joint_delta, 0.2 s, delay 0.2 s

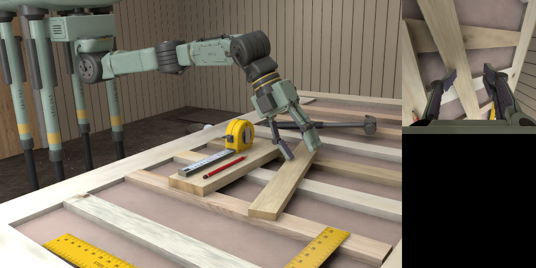R joints -9 97 92 30 -84 -67 66, 1055 -76 90, 51 0 -86, 86 1 51, 61. Torso joints 571. Camera 1464 -842 385, -64 71 -28, 75 66 -6

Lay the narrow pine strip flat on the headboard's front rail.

R513515509493512439408501
